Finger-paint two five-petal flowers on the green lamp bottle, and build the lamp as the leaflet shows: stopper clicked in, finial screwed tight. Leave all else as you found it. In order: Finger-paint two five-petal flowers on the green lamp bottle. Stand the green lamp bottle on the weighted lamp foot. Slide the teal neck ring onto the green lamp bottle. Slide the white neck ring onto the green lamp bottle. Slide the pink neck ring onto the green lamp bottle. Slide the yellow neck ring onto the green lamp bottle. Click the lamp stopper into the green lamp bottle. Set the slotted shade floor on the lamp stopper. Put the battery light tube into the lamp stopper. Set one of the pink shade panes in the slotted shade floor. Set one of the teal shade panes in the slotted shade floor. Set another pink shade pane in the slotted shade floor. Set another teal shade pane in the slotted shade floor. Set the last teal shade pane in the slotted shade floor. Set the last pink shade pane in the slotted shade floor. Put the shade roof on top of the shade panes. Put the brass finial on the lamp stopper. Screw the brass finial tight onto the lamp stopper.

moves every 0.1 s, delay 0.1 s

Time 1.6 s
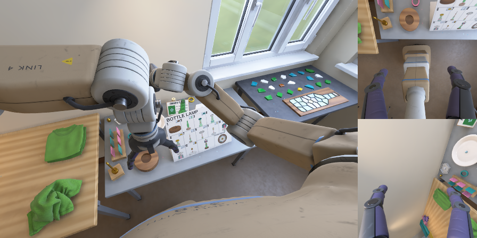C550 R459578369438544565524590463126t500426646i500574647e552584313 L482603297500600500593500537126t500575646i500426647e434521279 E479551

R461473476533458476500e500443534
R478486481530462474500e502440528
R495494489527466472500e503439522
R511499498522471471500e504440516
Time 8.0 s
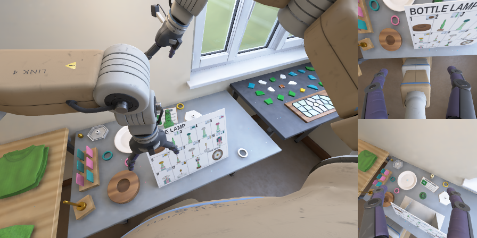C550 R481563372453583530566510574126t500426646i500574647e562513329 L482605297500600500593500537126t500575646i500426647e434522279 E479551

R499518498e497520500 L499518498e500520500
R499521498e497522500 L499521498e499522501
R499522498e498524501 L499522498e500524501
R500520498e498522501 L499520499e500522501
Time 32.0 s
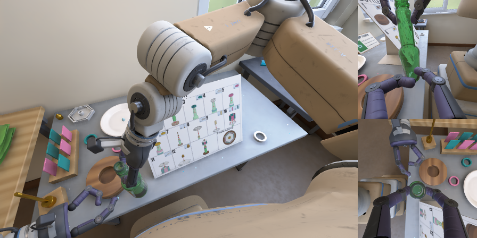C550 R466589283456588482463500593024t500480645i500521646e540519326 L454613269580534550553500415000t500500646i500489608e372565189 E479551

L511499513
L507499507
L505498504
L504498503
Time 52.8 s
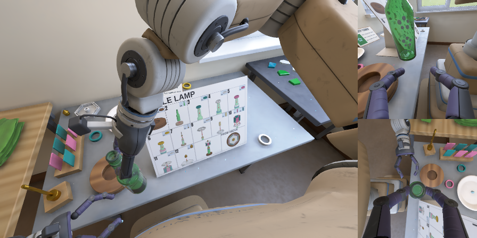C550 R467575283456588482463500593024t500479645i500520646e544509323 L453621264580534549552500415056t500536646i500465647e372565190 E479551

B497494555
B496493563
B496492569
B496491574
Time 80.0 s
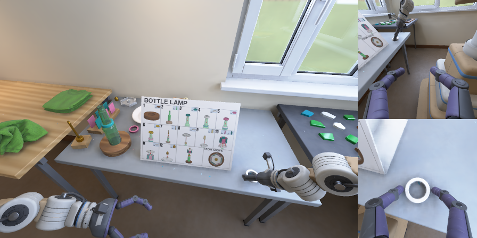C539 R580639327495585553600500510057t500463646i500537646e624546269 L476625283594534500500500400056t500536646i500464647e368569260 E510540

Rt500505500i500495500
Rt500505500i500495500
Rt500501500i500499500
Rt500505499i500492499
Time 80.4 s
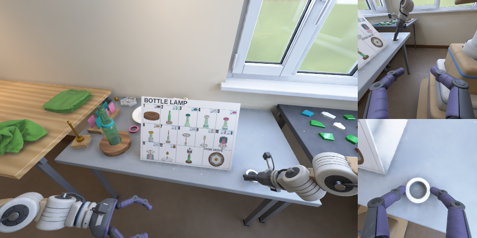C539 R580639327495585553600500510051t500467646i500535647e624546269 L476625283594534500500500400056t500536646i500464647e368569260 E510540

Rt500510498i500484497
Rt500514497i500479495
hold
Rt500515496i500479495
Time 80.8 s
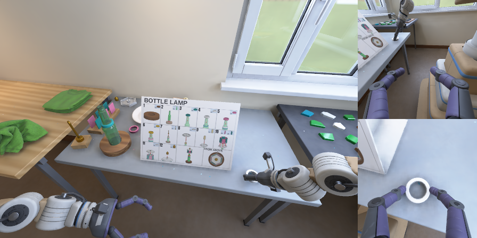C539 R580639327495585553600500510049t500468646i500533646e624546269 L476625283594534500500500400056t500536646i500464647e368569260 E510540

hold
hold
R500488499e499490502
R497476498500499500500
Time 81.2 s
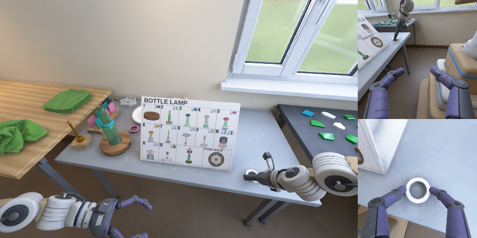C539 R580639327495585553600500510048t500468646i500533646e624546269 L476625283594534500500500400056t500536646i500464647e368569260 E510540

R487466496500496500500
R477461494500492500500
R468454492500488500500
R463451491500485499500
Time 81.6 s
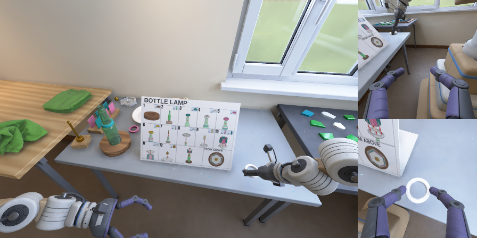C539 R571621325489584552598500521048t500468646i500533646e623534270 L476625283594534500500500400056t500536646i500464647e368569259 E510540

R461450490500482499500
R460449490499480500500e487463503
R461449490499480500500
R461449490499480500500
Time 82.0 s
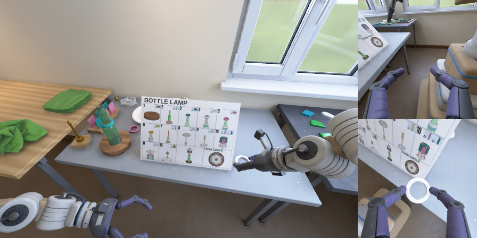C539 R556603321477585548590500543048t500468646i500533646e620522271 L476625283594534500500500400056t500536646i500464647e368569259 E510540

R461450490499480500500
R461449490500481500500
R463452490500484501500
R466457491500486501500
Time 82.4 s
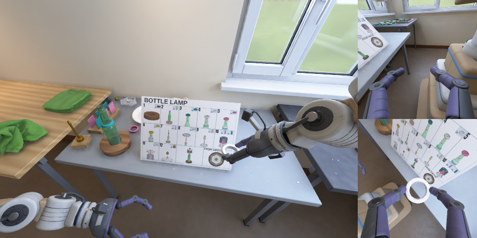C539 R537579316464585539573499568048t500468646i500533646e612506270 L476625283594534500500500400056t500536646i500464647e368569260 E510540

R475468493499490500500e485481499
R484478495499494500500e489485498
R492488497
hold
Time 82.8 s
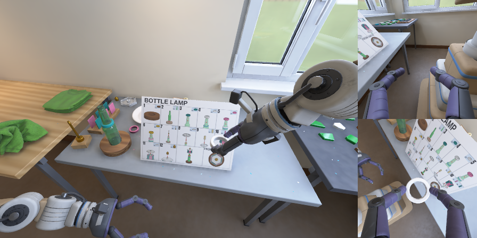C539 R530570314461585535566500575048t500468646i500533646e608500269 L476625283594534500500500400056t500536646i500464647e369569260 E510540

hold
hold
hold
hold
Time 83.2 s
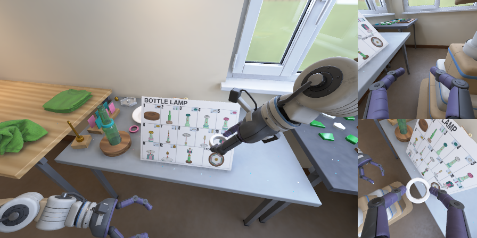C539 R529570314460585535566500575048t500468646i500533646e607500269 L476625283594534500500500400056t500536646i500464647e368569260 E510540

R502499499
hold
hold
hold
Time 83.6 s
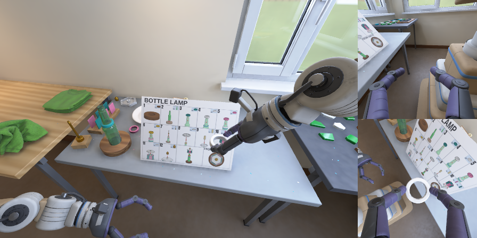C539 R530570314460585535566500575048t500468646i500533646e607500269 L476625283594534500500500400056t500536646i500464647e368569260 E510540

B502501502
B507506509
B514513519
B521519529
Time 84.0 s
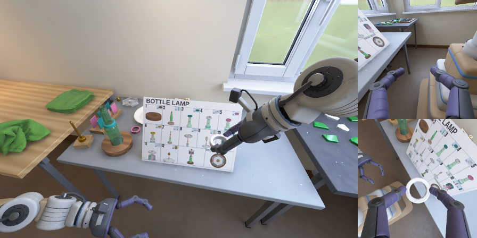C539 R530570315460585535566500575048t500468646i500533646e607500268 L476625283594535500500500400056t500536646i500464647e368569261 E510540

B528525538
B534531545
B539535551
B542538556
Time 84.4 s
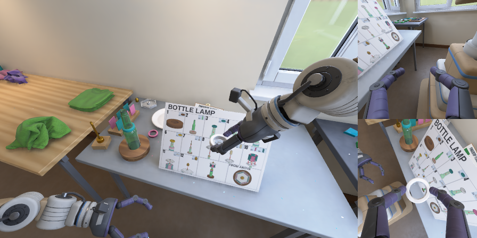C539 R530570315460585535566500575048t500468646i500533646e609500265 L476625283594534500500500400056t500536646i500464647e370569260 E510540

B544542561
R499498498 B546544563
B545543562
B545542562
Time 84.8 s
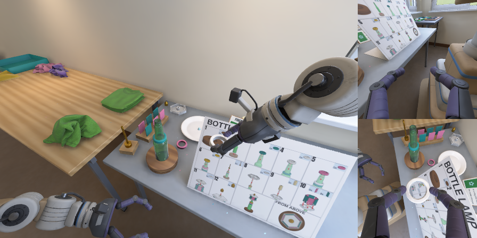C539 R530570314460585535566500575048t500468646i500533646e610500264 L476625283594534500500500400056t500536646i500464647e371569260 E510540

B542539557
B538535550
B533530543
B527524536
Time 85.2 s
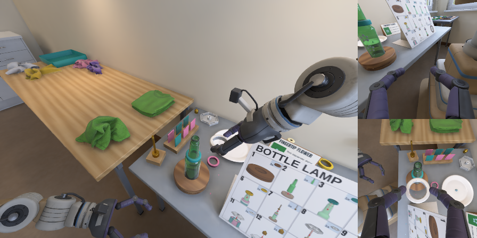C539 R530570314461585535566500575048t500468646i500533646e608500268 L476625282594534500500500400056t500536646i500464647e369568259 E510540

B520518527
B513511517
B505504507
hold
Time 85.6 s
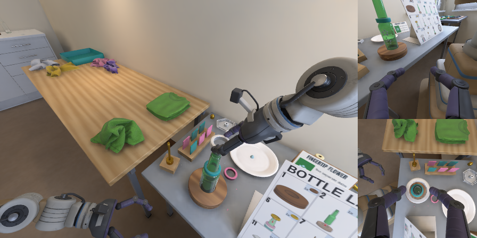C539 R530570314461585535566500575048t500468646i500533646e609500267 L476625282594534500500500400056t500536646i500464647e369569259 E510540

hold
hold
hold
R500504501
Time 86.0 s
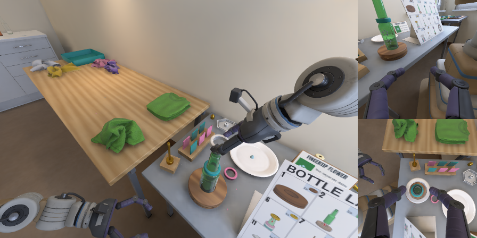C539 R530570314460585535566500575048t500468646i500533646e607500269 L476625283594534500500500400056t500536646i500464647e368569260 E510540

R500509502
R500511501
R500510500
R501506499
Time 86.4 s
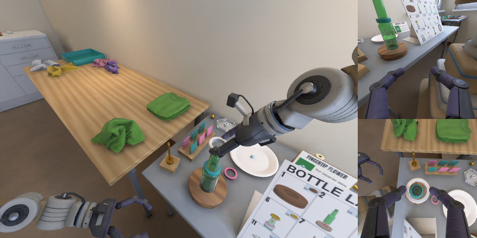C539 R529574315460585535566500575048t500468646i500533646e607502271 L476625283594534500500500400056t500536646i500464647e368569260 E510540

hold
R501499498
hold
hold
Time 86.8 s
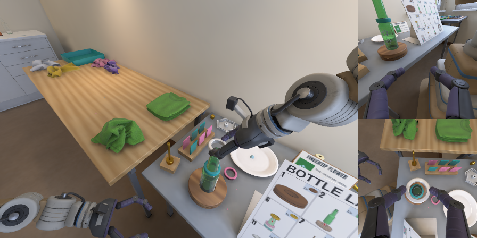C539 R529575315460585535566500575048t500468646i500533646e607503272 L476625283594534500500500400056t500536646i500464647e368569260 E510540

hold
hold
R500498500
hold
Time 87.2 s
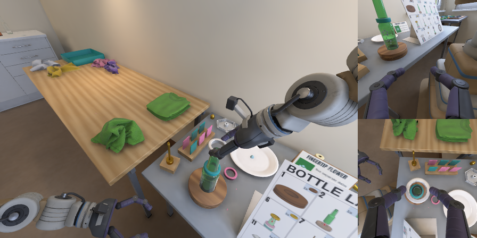C539 R529575315460585535566500575048t500468646i500533646e607503272 L476625283594534500500500400056t500536646i500464647e368569260 E510540

hold
R501499499
hold
R501502498
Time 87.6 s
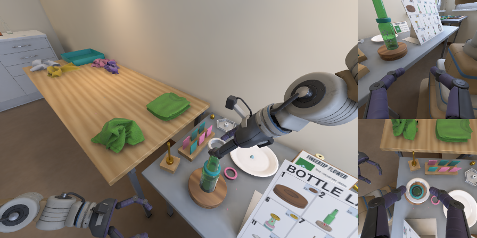C539 R529575316460585535566500575048t500468646i500533646e607503272 L476625283594534500500500400056t500536646i500464647e368569260 E510540

R502506497500500501500
R502510497
R501510498
R500513499
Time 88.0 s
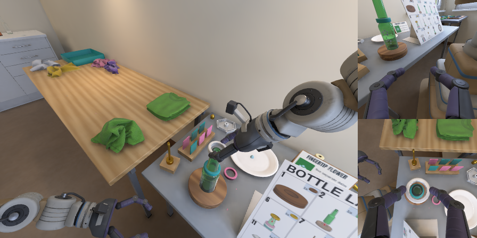C539 R529579315460585535566501575048t500468646i500533646e607505273 L476625283594534500500500400056t500536646i500464647e368569260 E510540

R500518499
R501523499
R502529498
R501529498
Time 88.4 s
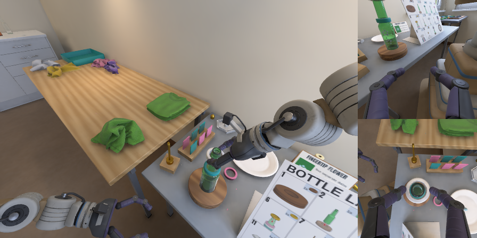C539 R530590315460585534566501575048t500468646i500533646e607512277 L476625283594534500500500400056t500536646i500464647e368569260 E510540

R501523499
R501516499
R501512499e500507503
R501508498
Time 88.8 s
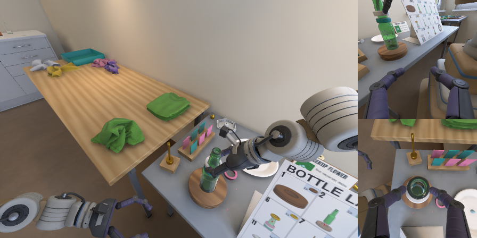C539 R529598315460585534566501575048t500468646i500533646e607517279 L476625283594534500500500400056t500536646i500464647e368569259 E510540

hold
hold
hold
Rt500510498i500484497
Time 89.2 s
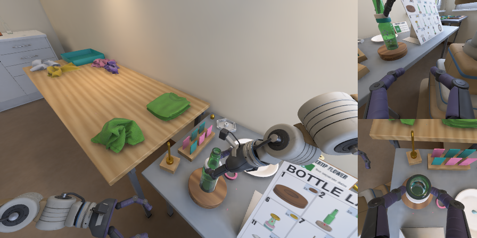C539 R530599315460585535566500575048t500468646i500533646e607518279 L476625283594534500500500400056t500536646i500464647e368569260 E510540

Rt500503499i500494499
Rt500499500i500501500
Rt500497500i500503500
Rt500495500i500505500
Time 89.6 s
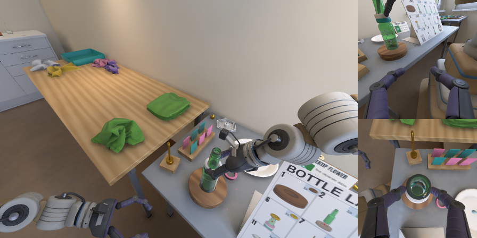C539 R530599315460585535566501575052t500466646i500535646e607518279 L476625283594534500500500400056t500536646i500464647e368569260 E510540

R500499499t500489500i500510500
Rt500491500i500508500
Ri500505500
Ri500501500
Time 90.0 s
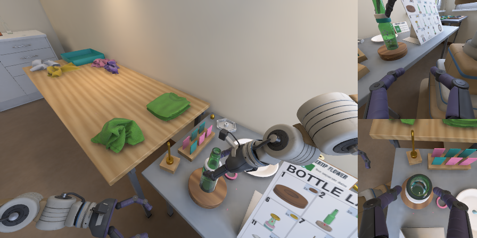C539 R529599315460585535566501575070t500457646i500543646e607518279 L476625283594534500500500400056t500536646i500464647e368569259 E510540

hold
hold
hold
R506488495
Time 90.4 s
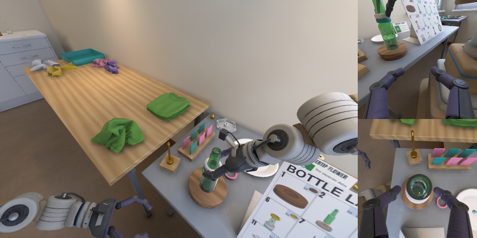C539 R529599315460585535566501575070t500456646i500543646e607518279 L476625283594534500500500400056t500536646i500464647e368569259 E510540

R511477490t500496500i500504500
R515470486498503500500
R519466485493507499500i500503500
R526465489486514496500
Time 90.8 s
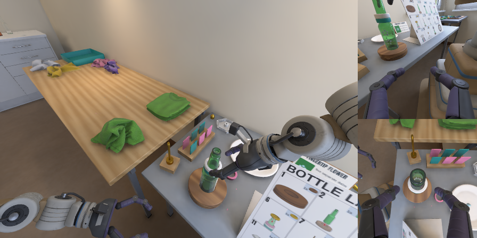C539 R534589311461585534568502573076t500453646i500546647e611512274 L476625283594534500500500400056t500536646i500464647e368569260 E510540

R532465496481521494500
R537475511480527493500
R538491524481529492500e479486506
R532512529485530491500
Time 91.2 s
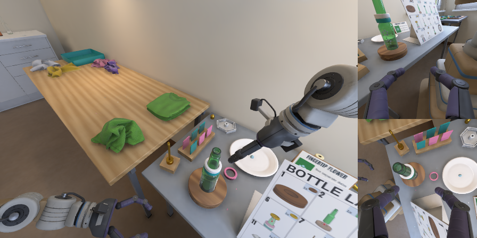C539 R551579314479596519591512540077t500453646i500547647e608501269 L476625283594534500500500400056t500536646i500464647e368569260 E510540

R524529529489532491500
R515545525495534491500
R506555519500534491500
R500560514505532493500
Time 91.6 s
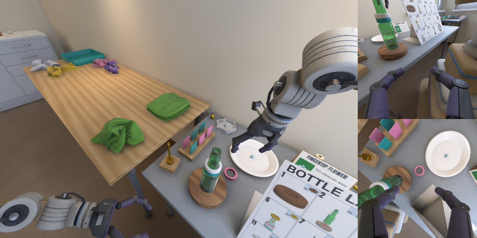C539 R558593324497599513600504499077t500453646i500547647e599505277 L476625283594534500500500400056t500536646i500464647e368569259 E510540

R497563513508530495500
R497557510509524497500
R497552508508518498500
R498540504505509499500
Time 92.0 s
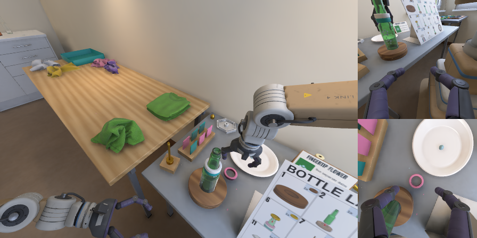C539 R557621330511597521591499458077t500453646i500547647e588525289 L476625282594534500500500400056t500536646i500464647e368569259 E510540

R499527501
R500514499
hold
R501500499501500500500
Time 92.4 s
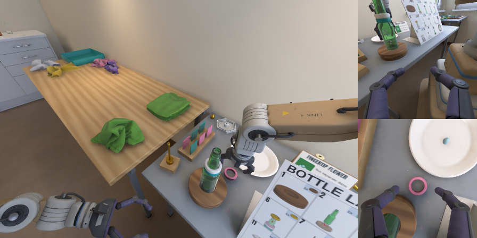C539 R557628330511597523590500456077t500453646i500547647e586531290 L476625282594534500500500400056t500536646i500464647e368569259 E510540

hold
R501500499
R501506499
R501513499
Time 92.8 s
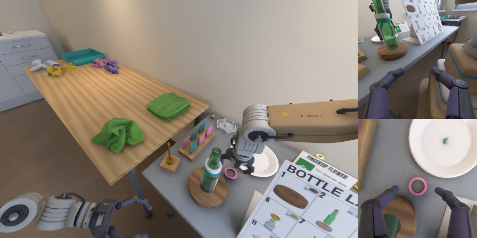C539 R557629331511597523590500456077t500453646i500547647e586531290 L476625283594534500500500400056t500536646i500464647e368569259 E510540

R501517498
R501519498
R501516499
R501513499
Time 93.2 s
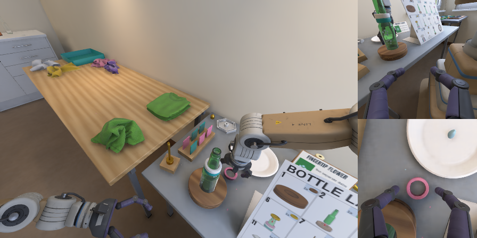C539 R557637330512597523590500456077t500453646i500547647e585536291 L476625283594534500500500400056t500536646i500464647e368569259 E510540

R501506498
hold
hold
Rt500506500i500495500
